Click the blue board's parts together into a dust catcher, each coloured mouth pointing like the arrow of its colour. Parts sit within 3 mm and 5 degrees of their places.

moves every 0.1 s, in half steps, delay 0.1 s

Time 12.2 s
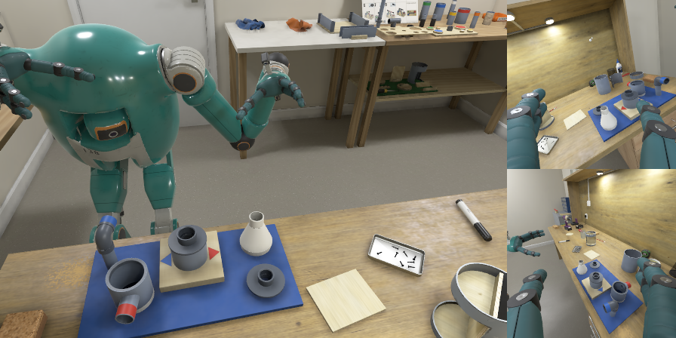C537 R414560390591530470469498405126t500425646i512574647m488574647e328602376 L511587428488507401408537514126t500575645i512426647m488426647e492652499

hold
B500501500
B499504500
B498509500
B498514500
B497518499
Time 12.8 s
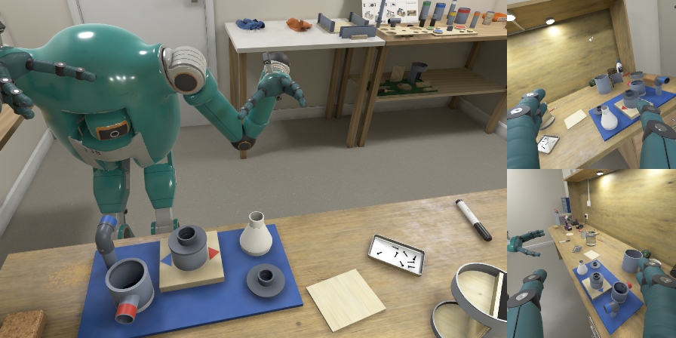C537 R416560390591530470470498405126t500425646i512574647m488574647e331602377 L513587429488507401408537514126t500575645i512426647m488426647e495652500

B496522499
B495526499
B495529500
B494531500
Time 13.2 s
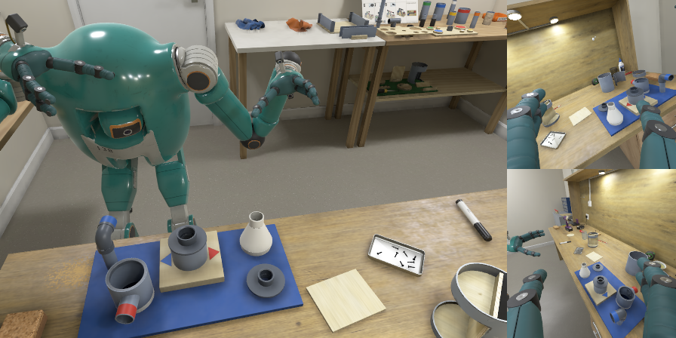C537 R426560394591530470469498405126t500425646i512574647m488574647e341602381 L522587432488507401408537514126t500575645i512426647m488426647e506652503

B494533499
B494535499
B494537499
B493538499
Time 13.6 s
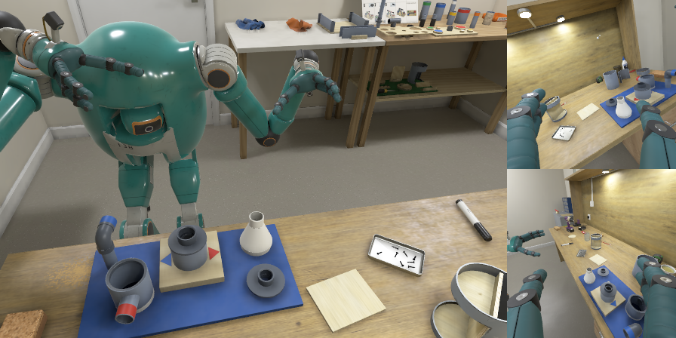C537 R440560398591530470469498405126t500425646i512574647m488574647e355602386 L537587436488507401408537514126t500575645i512426647m488426647e520652508

B493538499
B493536499
B493536499
B494535499
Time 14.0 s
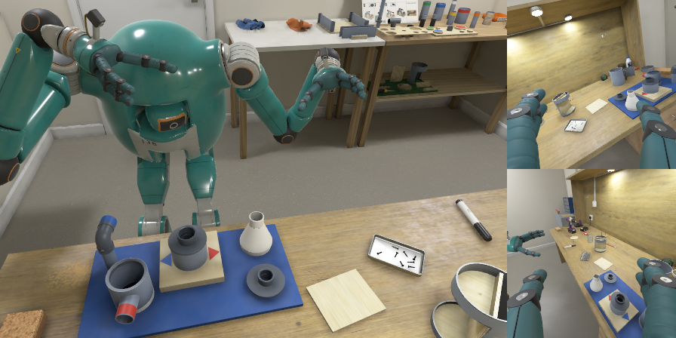C537 R455560403590530469469498405126t500425646i512574647m488574647e371602391 L552588441487507401408537515126t500575645i512426647m488426647e536652513

B494533499
B495530500
B495527500
B496524499
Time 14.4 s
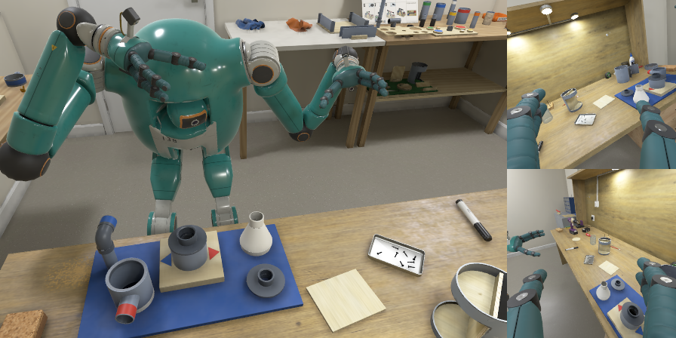C537 R469560408590530469469498405126t500425646i512574647m488574647e384602395 L566588445487507401408537515126t500575645i512426647m488426647e549652517

B496520499
B497516500
B498512500
B499508500
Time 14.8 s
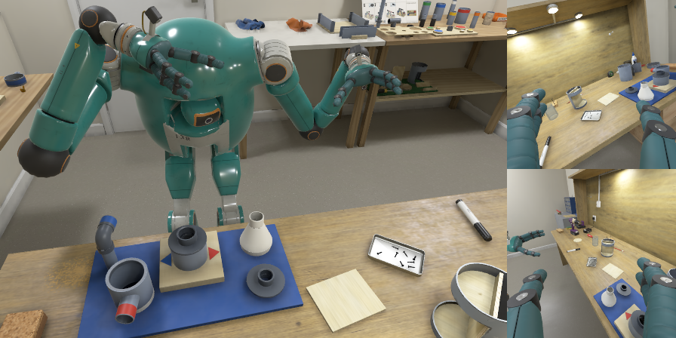C537 R477560410590530469468497405126t500425646i512574647m488574647e391602398 L574588448487507401408537515126t500575645i512426647m488426647e557652519

hold
hold
hold
R508516490500502502500t500507500i500493500m500493500
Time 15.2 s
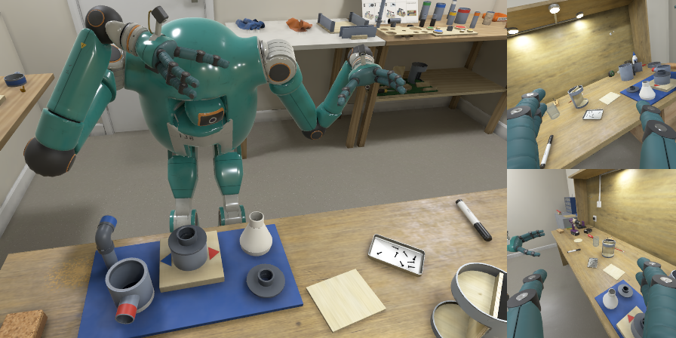C537 R478560410590530469468498405126t500425646i512574647m488574647e392602398 L575587448487507401408537515126t500575645i512426647m488426647e557652519

R521534477502506508500t500512500i500488500m500488500
R532552460509516516500t500511500i500489500m500489500
R538566450511522521500t500509499i500490499m500490499
R543576446511524523500t500507500i500489500m500489500
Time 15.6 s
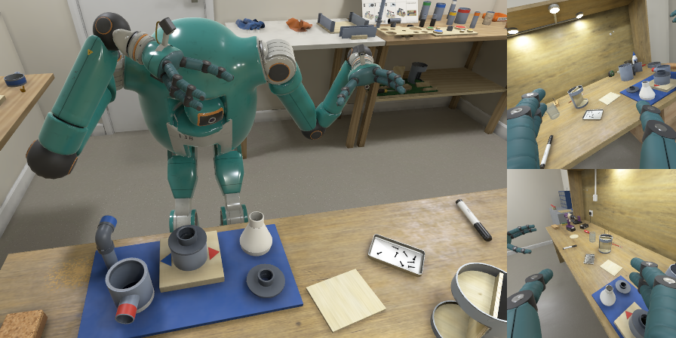C537 R483569404585538463461499408107t500437646i512562647m488562647e394604398 L575587448487507401408537515126t500575645i512426647m488426647e557652519

R547580442513524523500t500506500i500489500m500489500
R547582442513522521500t500506500i500488500m500488500
R547584444513520517500t500507500i500489500m500489500
R543588444513520517500t500507500i500489500m500489500
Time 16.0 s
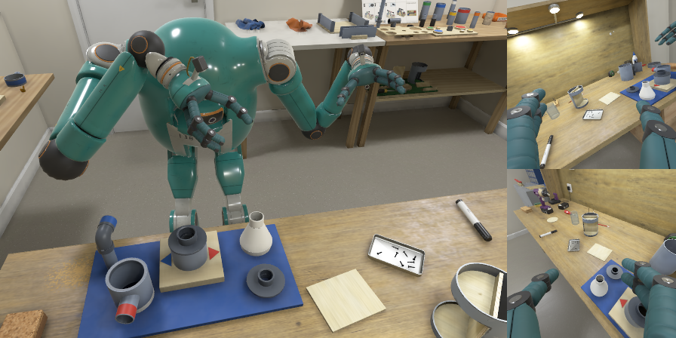C537 R493587391570555455446499416086t500445646i512548647m488548647e401606398 L575588448487507401408537515126t500575645i512426647m488426647e557652519

R542588448513520517500t500508500i500488500m500488500
R534588458513518515500t500509500i500488500m500488500
R525586471511516512500t500509500i500495500m500495500e518522509
R513570483t500509500i500495500m500495500
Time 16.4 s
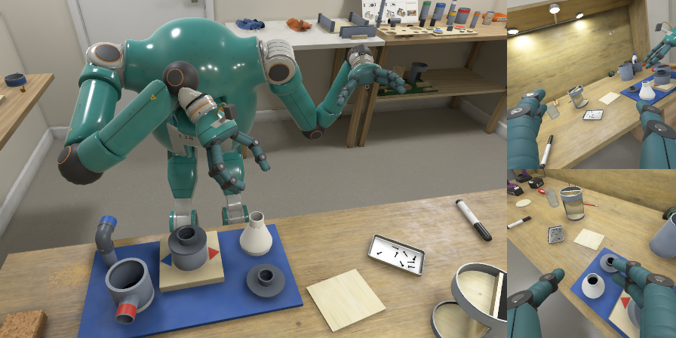C537 R501606381556568452435500424063t500455646i512535647m488535647e408611400 L575588448487507401408537515126t500575645i512426647m488426647e557652519

R504548496t500510500
R500524500500500500500t500503499i500495499m500495499
Rt500516497i500486497m500486497
Rt500502500i500499500m500499500
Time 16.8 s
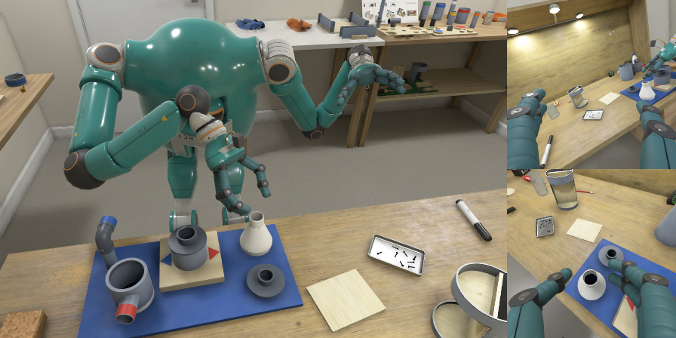C537 R502615379554569452433500426049t500464645i512530646m488530646e407615402 L575587448487507401408537515126t500575645i512426647m488426647e557652519

Rt500513498i500493499m500493499
R500500502t500497501i500507501m500507501
R502508502i500505501m500505501
R504520500
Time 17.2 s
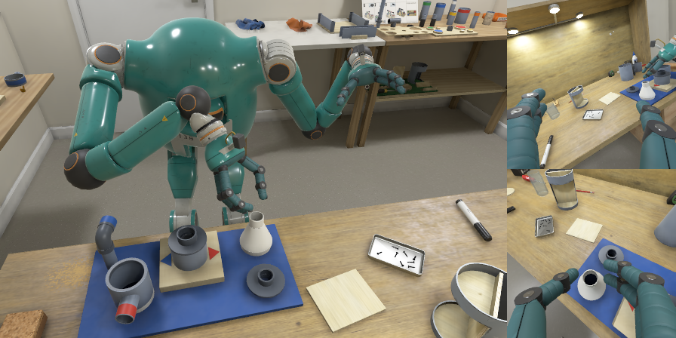C537 R502615379554569452433500426038t500472645i512527646m488527646e407615402 L575587448487507401408537515126t500575645i512426647m488426647e557652519

R504534500
R502544500t500503500i500497500m500497500
R502544500t500505499i500496499m500496499
R500538500t500503500i500497500m500497500
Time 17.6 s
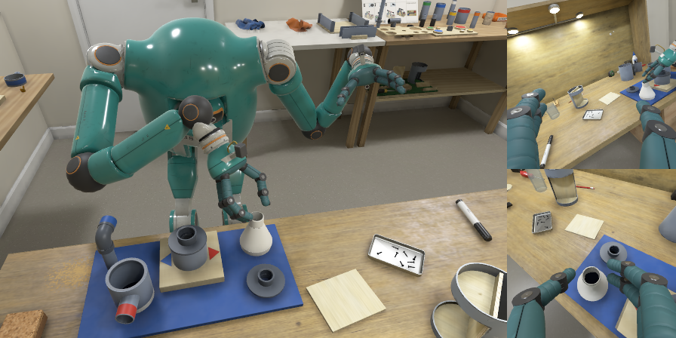C537 R503623379554569452433500426042t500469645i512529647m488529647e406620404 L575588448487507401408537515126t500575645i512426647m488426647e557652519

R500524500t500504499i500496499m500496499e490508504
R500514500t500509498i500492499m500492499
R500506500t500500501i500501500m500501500
Rt500497501i500503501m500503501
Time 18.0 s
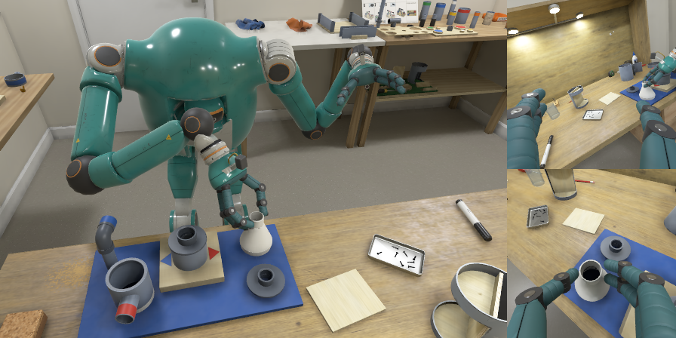C537 R503628379554569452433500426029t500476644i512523646m488523646e404621405 L575587448487507401408537515126t500575645i512426647m488426647e557652519

Ri500504501m500504501
Rt500504500i500496500m500496500
Rt500505500i500495500m500495500
Ri500495500m500495500
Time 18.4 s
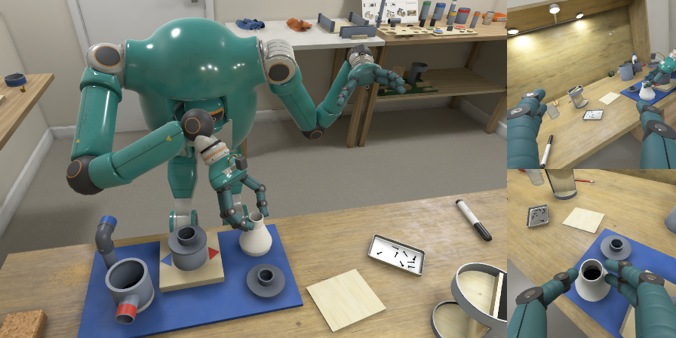C537 R503628379554569452433500426032t500475645i512525647m488524647e404622405 L575588448487507401408537515126t500575645i512426647m488426647e557652519

Rt500504500i500495500m500495500
Rt500499500i500499500m500495500
Rt500503499i500498499m500498499
Rt500509497i500494498m500494498
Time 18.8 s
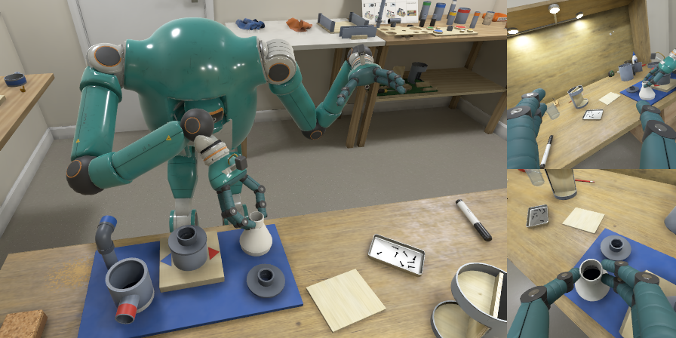C537 R503628379554569452433500426027t500476646i512521647m488520647e404622405 L575588448487507401408537515126t500575645i512426647m488426647e557652519

Rt500516495i500489497m500491497
Rt500517494i500488496m500489496
Ri500487496m500488496
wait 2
R500486500 L500502492500502506500t500492500i500509500m500509500
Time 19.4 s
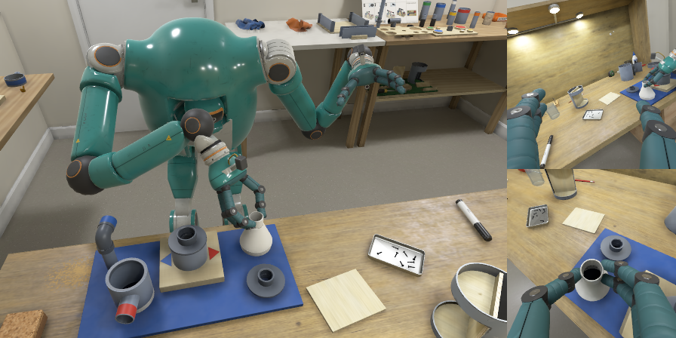C537 R503628379554569452433500426024t500479645i512521646m488520646e404622405 L575588448487507401408537515126t500575645i512426647m488426647e557652519

R498470498502500498500 L497504482499504512500t500488500i500512500m500512500
R492448494508506492500 L497504476499506524500t500489500i500511500m500511500
R483434489515512485500 L495504474500510538500t500491500i500511500m500511500
R473424481523520475500e492484492 L495504472500514548500t500493500i500511500m500511500
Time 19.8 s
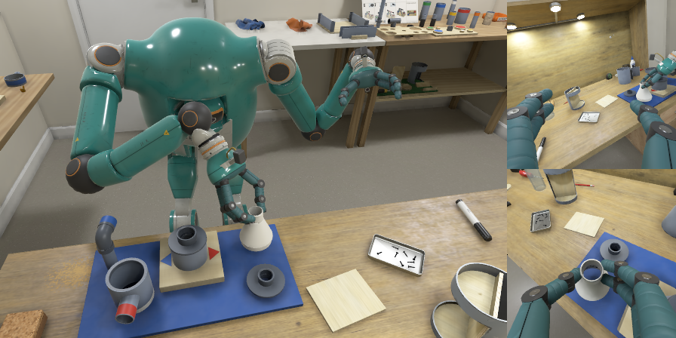C537 R502620379555569453431506428024t500479645i512521646m488520646e405619403 L575588444482505402405524518108t500563646i512438647m488438647e557653516

R465420476530524467500 L493506472501514554500t500494500i500504500m500504500
R465420472532526462500 L491506472503514554500t500494500i500504500m500504500
R466420468530528461500 L491508470505516554500t500501500i500503500m500503500
R476428467526528459500 L488508469507516554500t500487501i500515500m500515500
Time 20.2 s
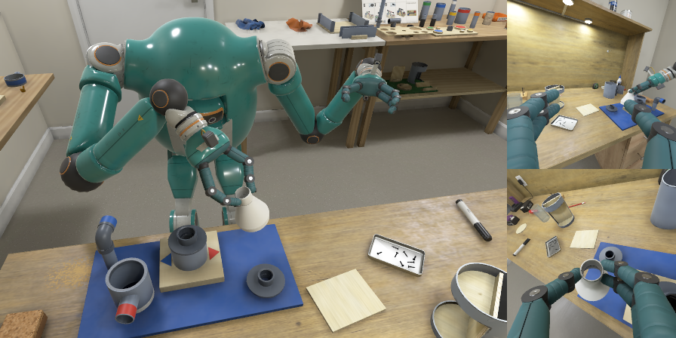C537 R495603373564563457426539446024t500479645i512521646m488520646e403618403 L572589438471497404405485529092t500555646i512446647m488446647e555655513

R486436469526528459500 L486508465509514554500t500498500i500501500m500501500
R501448470524528457500 L482508461509514554500t500489500i500507500m500507500
R513460471520528455500e547538524 L480508459511514554500t500503499i500494500m500494500
R525474475516526457500e572554543 L478510457513514553500
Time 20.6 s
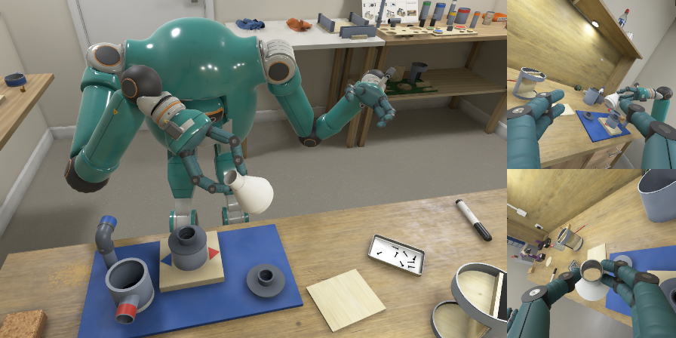C537 R493589366574549454435570471024t500479645i512521646m488520646e409622406 L569591430463489408423447537078t500548647i512453647m488453647e553656510

R531484480512522463500e583552552 L476510455514514551500t500505499
R531490484507516474500e574536545 L472510451514516551500
R527498487503510486500e556520531 L470512449516516551500
R518500491e531506517 L465512444518514551500
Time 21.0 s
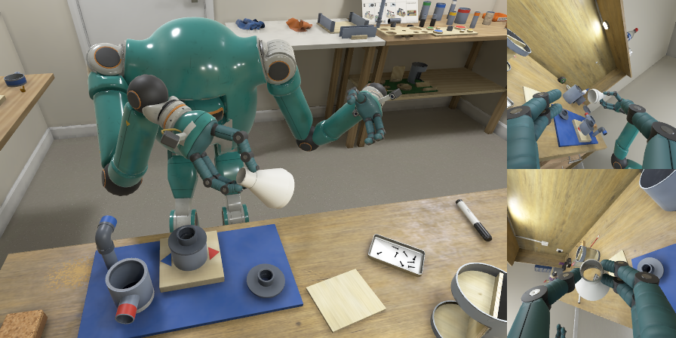C537 R499586362577536447450586486024t500479645i512521646m488520646e424630415 L563593420458484411455419537087t500553646i512448647m488448647e551658505

L463510442520514551500
L461512440522514551500e488508465
L459514438522514549500
L457514434524514547500
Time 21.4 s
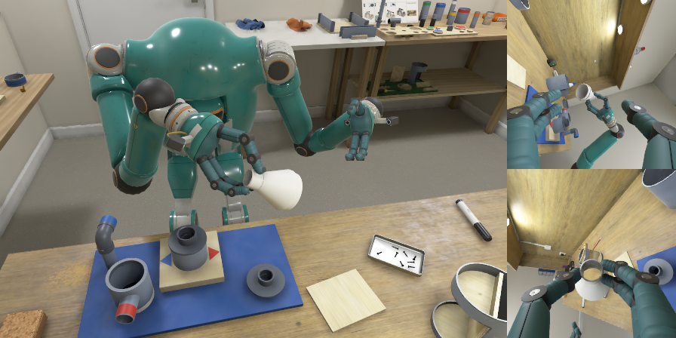C537 R500586361577535446451586486024t500479645i512521646m488520646e425630415 L555595407455481413493403525088t500553645i512448647m488448647e548660498

L455514432526514547500
L453514428528516549500
L450514426528516547500
L446516422528514543500e477502439
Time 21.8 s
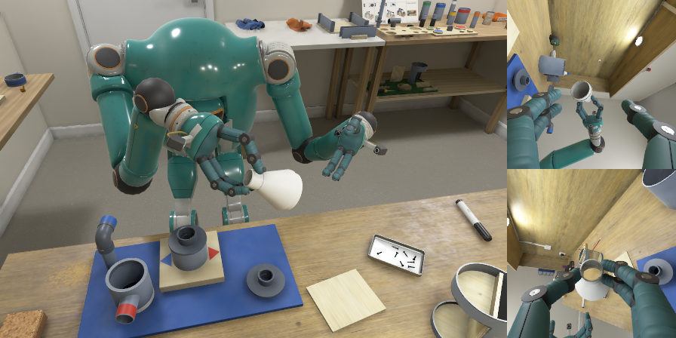C537 R500586361577535446451586486024t500479645i512521646m488520646e425630415 L544598392451481415530405504088t500553645i512448647m488448647e547660488

L444518419528512539500
L444516419521508529500
L451514428515506519500
L464510450
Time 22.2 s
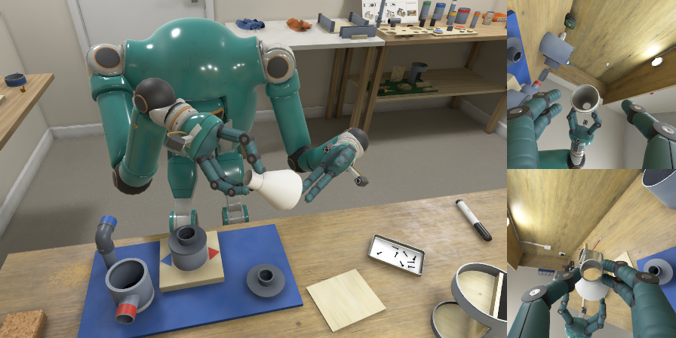C537 R500586361577535446451586486024t500479645i512521646m488520646e425630415 L532602374449483416553416485088t500553645i512448647m488448647e541660475

L478506469
L491502486
hold
hold
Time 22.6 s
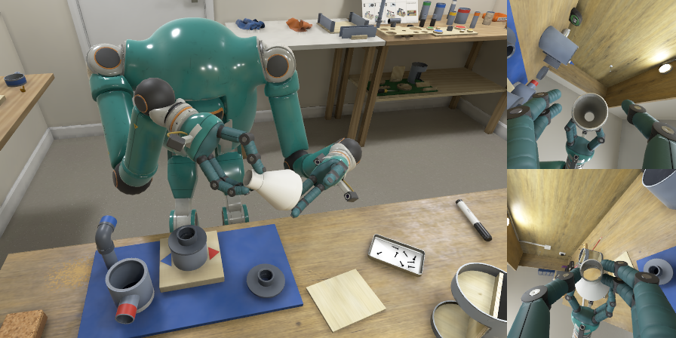C537 R500586361577535446451586486024t500479645i512521646m488520646e425630415 L528603368448484416554418483088t500553645i512448647m488448647e539660472

hold
hold
hold
L502502500
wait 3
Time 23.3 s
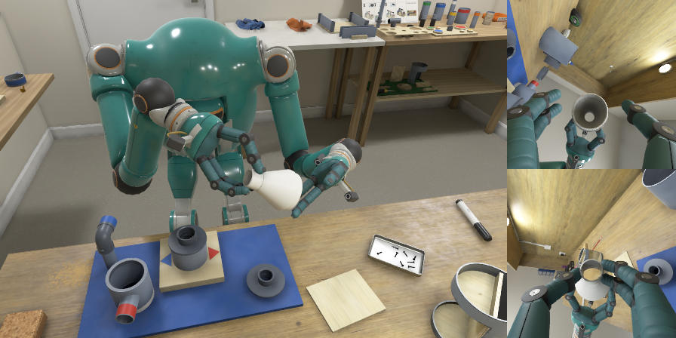C537 R500586361577535446451586486024t500479645i512521646m488520646e425630415 L528603368449484416554418483088t500553645i512448647m488448647e539660472

L492494498
L482490495500502500500
L469482489
L463478488500502500500t500496500i500503499m500503499
L463478490t500494500i500501500m500501500
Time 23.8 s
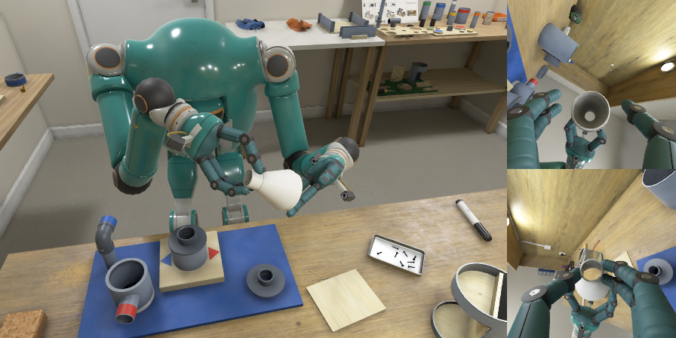C537 R500586361577535446451586486024t500479645i512521646m488520646e425630415 L523600367448484416554418482087t500553645i512448647m488448647e538659469

L468480494t500489500i500505500m500505500
L478486495t500499500i500502500m500502500e481498485
L488492497t500495500i500506500m500506500
L494496498t500504500i500500499m500500499
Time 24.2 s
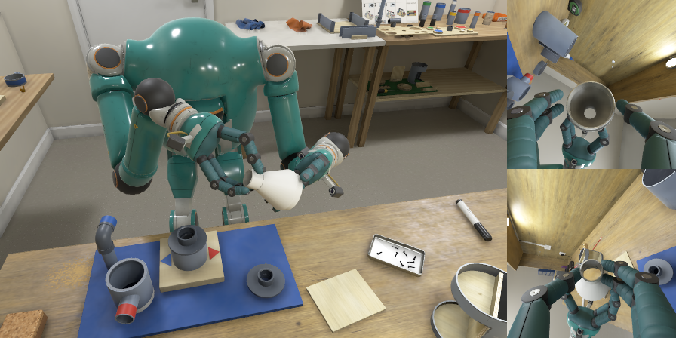C537 R500585361577535446451586486024t500479645i512521646m488520646e425630415 L517597365447484417554418482077t500546646i512452647m488452647e534658465

Li500499500m500499500
L500500500
Lt500497500i500505500m500505500
Lt500495500i500505500m500505500
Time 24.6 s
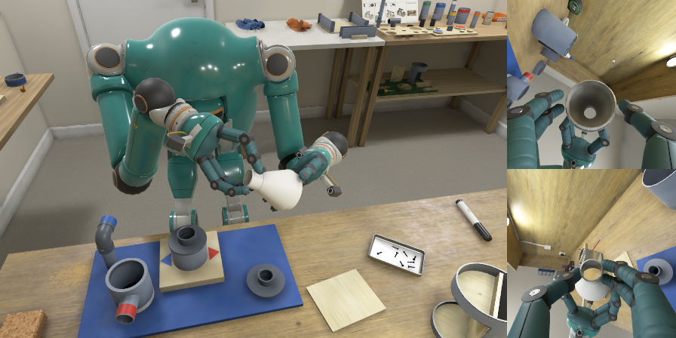C537 R500586361577535446451586486024t500479645i512521646m488520646e425630415 L517597365447484417554418482078t500548646i512453647m488453647e534658465

Li500505500m500505500
Lt500497500i500505500m500505500
Lt500496500i500505500m500501500
Lt500501500i500505500
Lt500499500i500501500m500501500
Lt500493500i500504500m500506500
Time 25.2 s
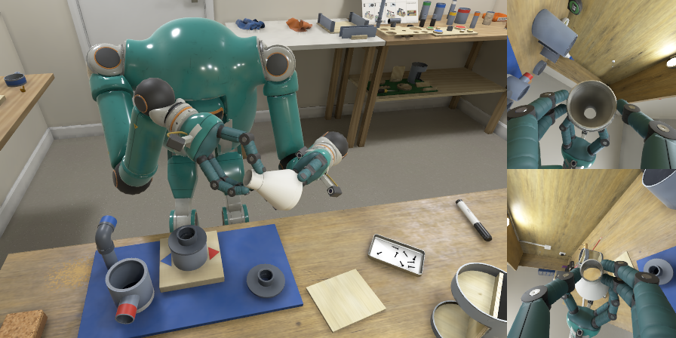C537 R500585361577535446451586486024t500479645i512521646m488520646e425630415 L517597365447484417554418482068t500544646i512460647m488457647e534658465

Lt500486498i500509499m500510499
Lt500483498i500512499m500513499
hold
Lt500483497i500514498m500515498
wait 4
L498500500
hold
hold
hold
Rt500508497i500493498m500494498e508502504
R498498500t500499500i500499500m500499500e514502507
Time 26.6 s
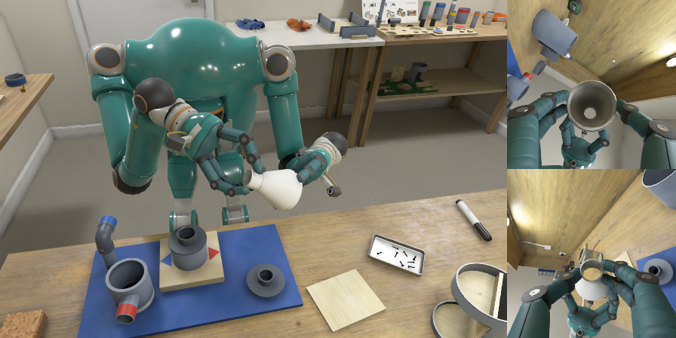C537 R500586361577535446451586486024t500479645i512521646m488520646e426630416 L517597365447484417554418482065t500542645i512461647m488459646e534659465

Rt500498500i500501500m500502500e516502509
R498498500t500498500i500503500m500503500
R496498498t500497500i500504500m500504500e508500506 L500500500
R494496498t500501500i500500499m500500499e506500502
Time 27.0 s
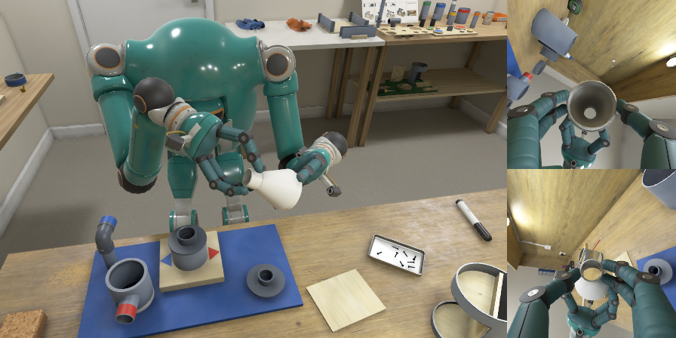C537 R500585361577535446451586486029t500476645i512524647m488523647e428631417 L517597365447484417554418482065t500542645i512461646m488459646e534658465

R492494498t500492500i500508500m500508500
R484490495t500484500i500516500m500516500 L502500500
R470480491t500476500i500523500m500524500 L506502502
R453474488500498502500t500477500i500522500m500523500 L510506502500502498500
